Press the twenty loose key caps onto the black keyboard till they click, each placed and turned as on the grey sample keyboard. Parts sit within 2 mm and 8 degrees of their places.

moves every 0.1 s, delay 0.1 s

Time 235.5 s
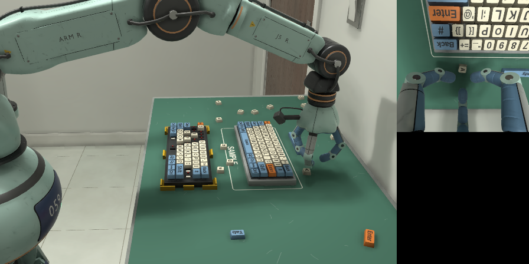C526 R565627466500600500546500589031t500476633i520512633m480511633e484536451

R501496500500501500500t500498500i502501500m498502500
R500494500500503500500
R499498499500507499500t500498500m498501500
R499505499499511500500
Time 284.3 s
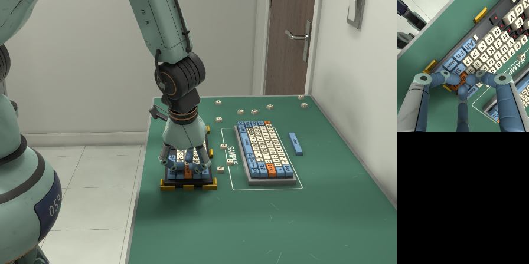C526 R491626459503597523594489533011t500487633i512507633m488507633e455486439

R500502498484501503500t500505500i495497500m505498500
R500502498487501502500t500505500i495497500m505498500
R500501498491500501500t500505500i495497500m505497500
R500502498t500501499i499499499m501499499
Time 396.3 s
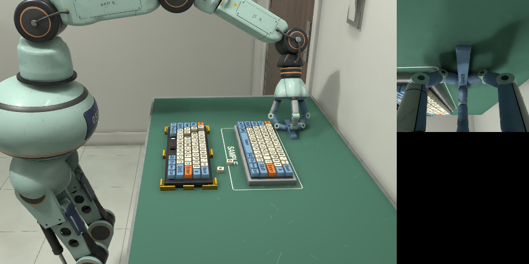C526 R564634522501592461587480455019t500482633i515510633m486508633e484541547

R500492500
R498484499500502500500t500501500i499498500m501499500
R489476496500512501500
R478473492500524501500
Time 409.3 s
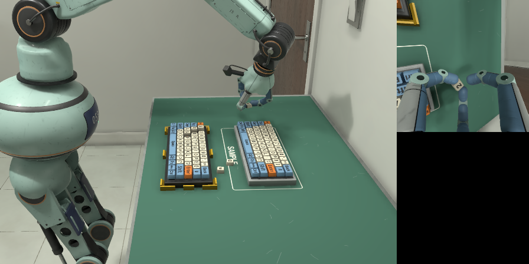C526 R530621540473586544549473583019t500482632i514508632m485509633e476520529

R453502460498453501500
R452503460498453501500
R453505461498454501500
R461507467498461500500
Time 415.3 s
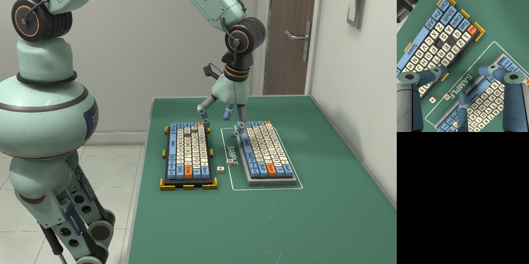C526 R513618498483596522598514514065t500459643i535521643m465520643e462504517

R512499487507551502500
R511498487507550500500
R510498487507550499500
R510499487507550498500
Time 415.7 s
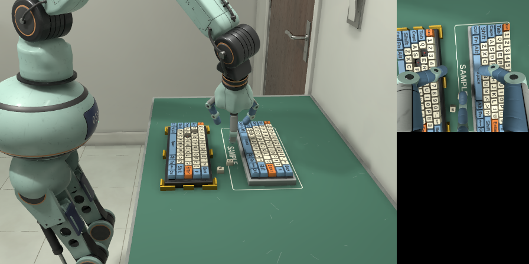C526 R519617493505593537580519443065t500459643i535521643m465520643e460506508

R510499488507551496500
R510500489506550495500
R510500490505550494500
R511502491504547494500
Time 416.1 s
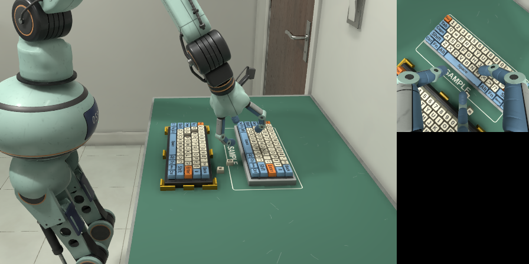C526 R525617488538588530519524405065t500459643i535521643m465520643e454501506

R510503492502543494500
R507505494501533495500
R503506496500521497500
R502504498499510499500
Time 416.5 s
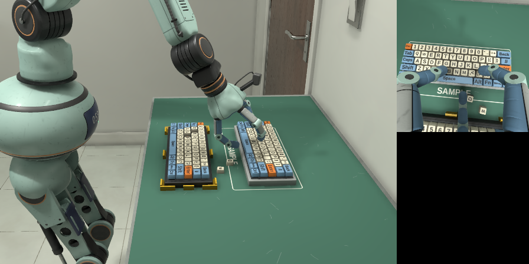C526 R528619484555583505466528410065t500459643i535521643m465520643e452496510

hold
hold
hold
R498502501
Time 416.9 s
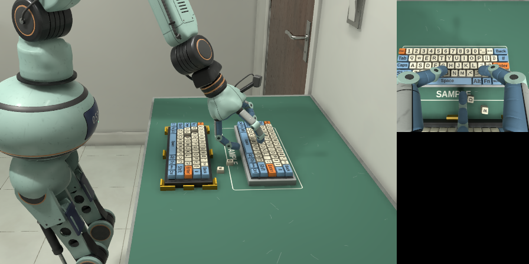C526 R529619483556583502462527412065t500459643i535521643m465520643e453496511

R495505501
R496511501
R499514500
R500514500
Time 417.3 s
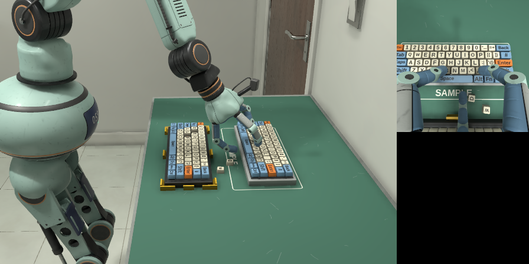C526 R527623484556583502462527412065t500459643i535521643m465520643e453497511

R500510499
R500506496
R500503492
R501500486
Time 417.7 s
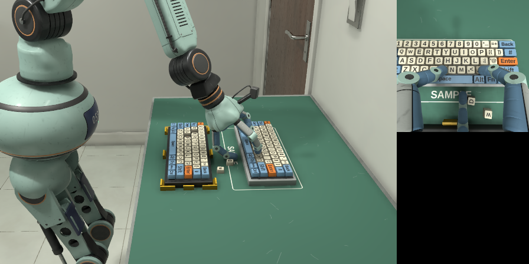C526 R527626482556583502462527412065t500459643i535521643m465520643e456500509

R502499481
R502500477
R502500472
R503500468
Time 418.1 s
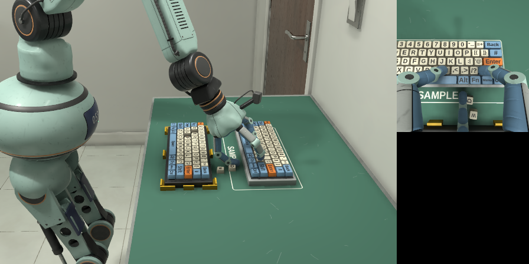C526 R528626474556583502462527412065t500459643i535521643m465520643e455503505

R503500465
R503500465
R503500468
R502500474
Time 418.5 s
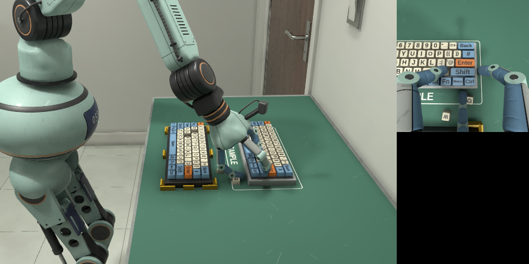C526 R529626459556583502462527412065t500459643i535521643m465520643e454508498

R501500481
R501499490
hold
R500496502
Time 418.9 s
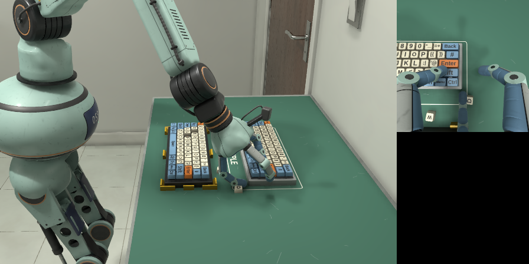C526 R530626452556583502462527412065t500459643i535521643m465520643e453511494

R500492504
R500484505
R500479505
R500486503
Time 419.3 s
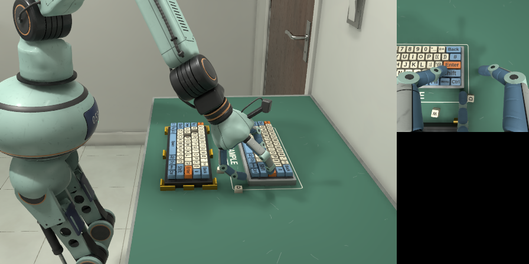C526 R530621453556583501462527412065t500459643i535521643m465520643e452508495

R500496501
R500500500501500500500
hold
hold
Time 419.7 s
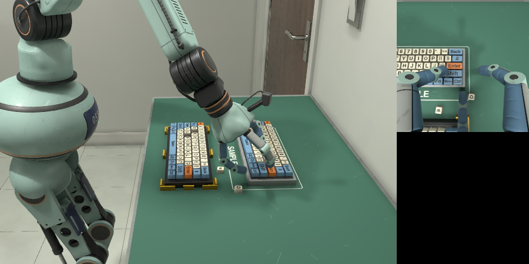C526 R530619454556583502462528412065t500459643i535521643m465520643e451506496

R500498499500490502500t500502497i495497493m505497493
R499497498499479504500t500508494i490494490m510494490
R498499496498468506500t500512490i490494491m509495491
R497501495497459507500t500510492i495497495m507496495
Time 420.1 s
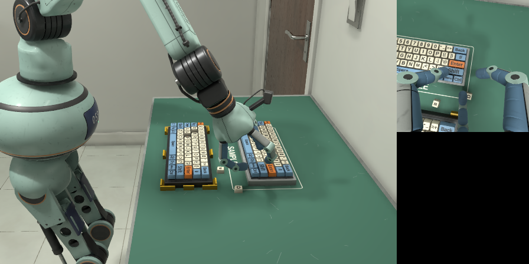C526 R529618454551585513481526405050t500465639i528516635m472516636e451508494

R497502495495453508500m501499498
R497503495493451507500t500502499i498498500m502499500
R497504496492450506500t500500502i499499500m502499499
R497504497491449505500t500495503i494497498m506497497
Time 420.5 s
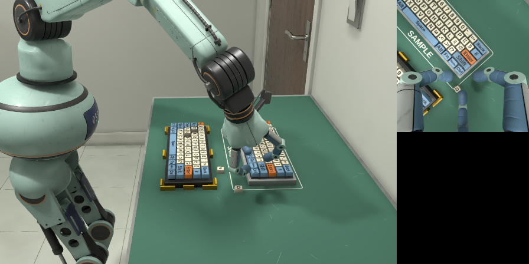C526 R527619451519593533555518418039t500472633i524513633m476514633e458528487

R497504498491450503500t500502499i499500500m501499500
R497504498490450501500t500503498
R497505498490450498500
R497505498490450497500
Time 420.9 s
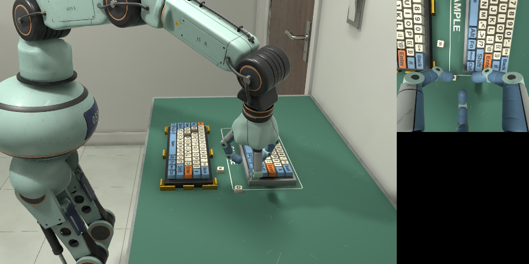C526 R525621450496597525594512468035t500473633i522513632m478512632e463539488

R496505498491450495500
R496505498492449493500
R495506497493450492500
R495506498494452492500
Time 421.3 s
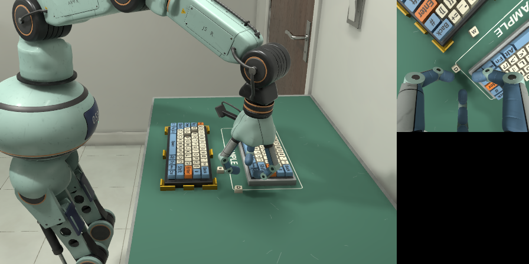C526 R523624449492599507591505542036t500474633i523513632m478513633e464532494

R495506498496461493500
R496506498498471494500
R498504499499484497500
R500501500500495499500
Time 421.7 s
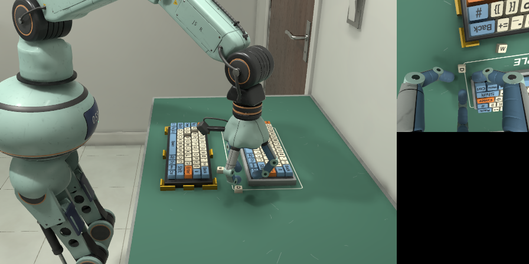C526 R521626447500600500557500582036t500474633i523513632m478513633e462523496

hold
hold
R500512499500500500500t500505500i495497500m505498500
R500523498t500510500i491495500
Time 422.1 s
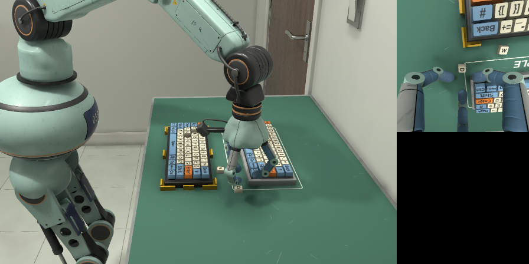C526 R522627447500600500556500583035t500474633i522513632m478513633e462522496

R500520498t500504500i496497500m505498500
R500512499t500503500i496497500m504497500
R499505500t500502500i497498500m504497500
Rt500503500
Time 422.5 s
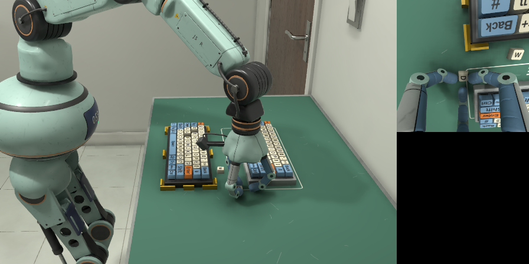C526 R522635447500600500556500583022t500481633i516509633m484510633e463528494

R500500500t500500499i498499499m502499499
hold
hold
Rt500502499i498498499m501499499
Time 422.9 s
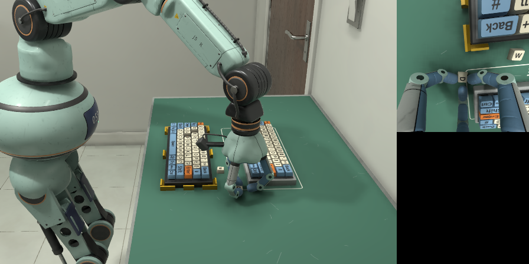C526 R521635447500600500556500583019t500481633i515509633m486508632e463528494

R500499500
R499493501t500502500
R497487504500503500500m501500500
R492482514500510500500
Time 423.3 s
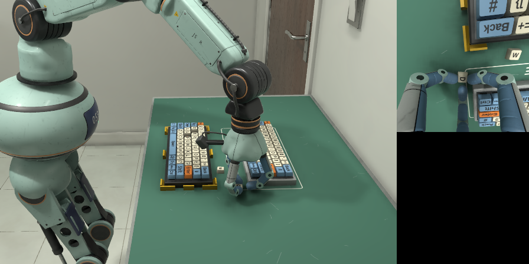C526 R521633447500600500556500583018t500481633i514509633m487507631e463527494

R486480525500518500500
R479481535500526501500
R474485543501532501500
R472490546501535501500
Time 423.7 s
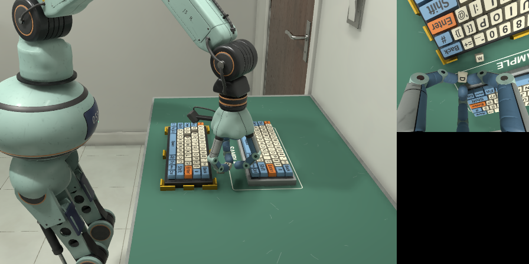C526 R514625460500600499579500561017t500481633i514509633m487507632e459512501

R472493547501536501500
R472496548501536501500
R472498547500535500500
R471501547500536501500
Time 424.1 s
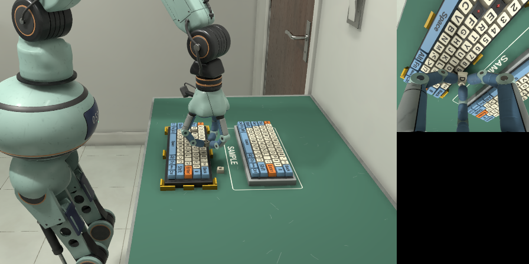C526 R502622480500600500599500512017t500481633i514509633m487507631e453497512

R472503546501535501500
R478507538501529500500
R484509527501521500500
R491507515501512501500
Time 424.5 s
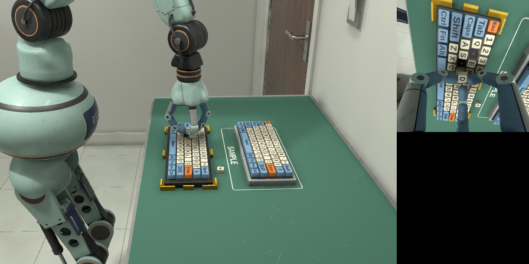C526 R491624499501600499594499465017t500481633i514509633m487507631e449489521

hold
hold
R500500499500500500500
hold
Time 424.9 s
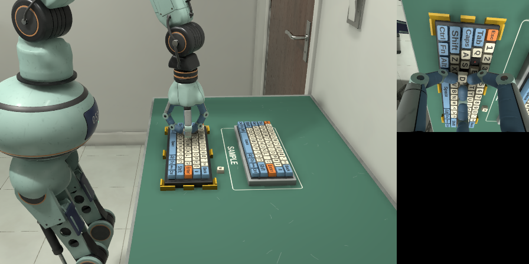C526 R489625501500600500591500459017t500481633i514509633m487507631e450488522

hold
R502501500500499500500
R503503501
R502504501500499500500
R501505501
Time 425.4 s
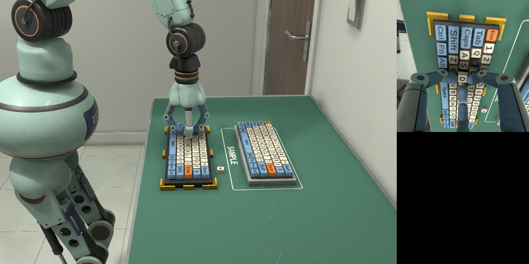C526 R490626501500600500592500460017t500481633i514509633m487507631e450489522

R500504500
R500503500
hold
hold
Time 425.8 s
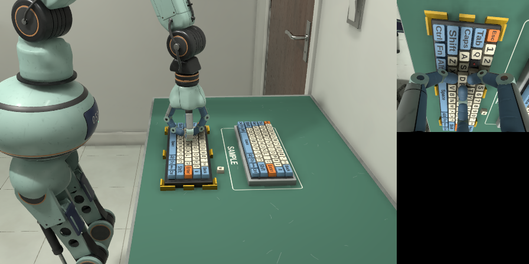C526 R490628501500600500592500460017t500482633i514509633m487507631e451490522

Rt500501499i499498499
Ri500499500
Rt500499500i501501500m499501500
Rt500497500i503501500m497501500
hold
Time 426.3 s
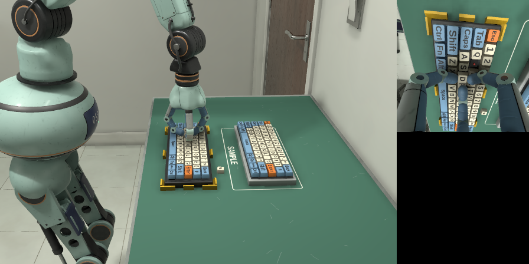C526 R490628501500600500592500460018t500481633i514509633m487508632e451490522

Ri502501500
hold
R500498500
R500496500
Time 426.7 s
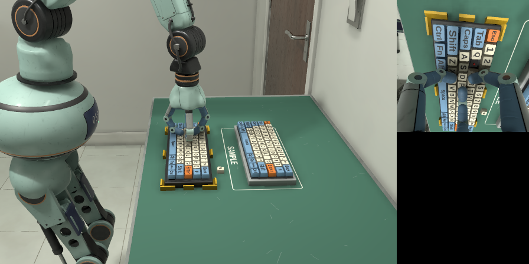C526 R490628501500600500592500460023t500479633i517510633m485508632e451490522

Rt500501500m499501500
Rm499501501
R500500500m499501501
Rm499501501
Rt500505500i496497500m504498500
R500500501
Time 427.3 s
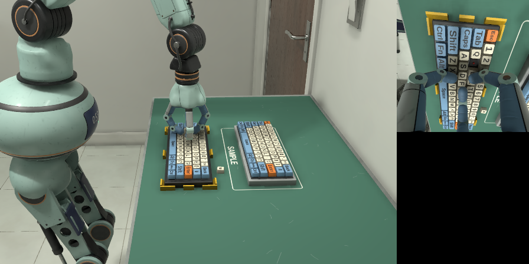C526 R490627501500600500592500460023t500480633i517510633m484510632e451489522

R499500502t500505500i496497500
R499500503t500504500i496497500m504498500
R499500504t500504500i496497500m504498500
R499500504t500504500i495497500m504498500
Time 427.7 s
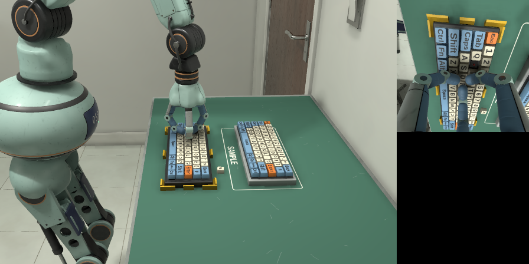C526 R490627502500600500592500460011t500486633i512507633m488507632e451489523

R500500503t500505500i495497500m504497500
R500500502t500505500i495497500m504497500
Rt500505500i495497500m504497500
R499502501t500501500i499499499m501500500
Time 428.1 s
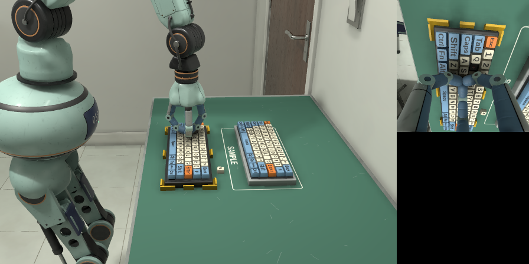C526 R490627503500600500592500460000t500492633i507504634m493504633e451489523

R500504500t500503498i495498497m504498498
R500508500t500504497i495497496m504498497
R500510500i494497496m506497496
R500510500t500507496i491495494m509495494
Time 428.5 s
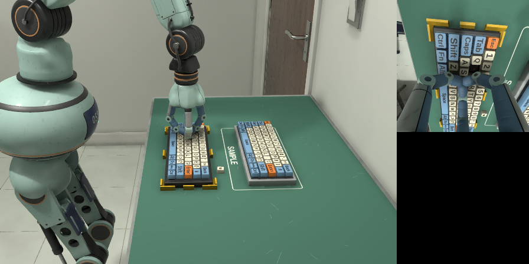C526 R490628504500600500592499460000t500492633i506504633m493504633e451489523

Rt500508496i489494493m510494493
Rt500508496
hold
R500507499
R501497498501498501500t500500501i498498500m500500501
R502487496503495501500t500482509i515508508m484509508
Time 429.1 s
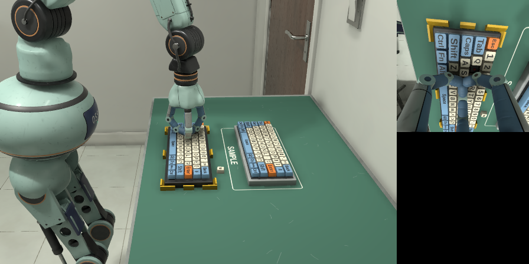C526 R490628504500600500592499460000t500492632i506504632m494503632e451490523

R504483490505488501500t500471510i528516510m472516511
R506484484508479502500t500471508i527516509m473516509
R510488477512468505500
R514489471514460507500
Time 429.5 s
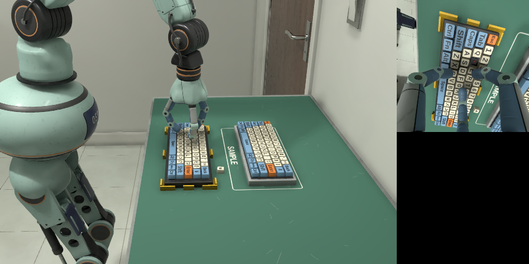C526 R491622500497600507598504478049t500467642i528516642m472516642e449489520

R515491469514455510500
R515493467513452513500
R515497468510452516500t500499500
R514500470507453517500
